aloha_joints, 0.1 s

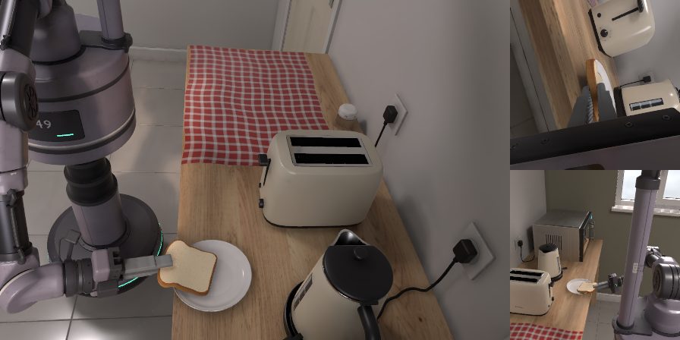R joints -5 97 52 41 102 -84, 486 288 31, -28 93 -22, 6 25 97, 11. Torso joints 218. Camera 926 351 764, -69 15 -71, 9 99 12
[-0.083, 1.690, 0.913, 0.724, 1.787, -1.470, 0.10, 0.218]

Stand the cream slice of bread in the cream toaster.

[-0.091, 1.652, 0.958, 0.730, 1.747, -1.438, 0.09, 0.218]
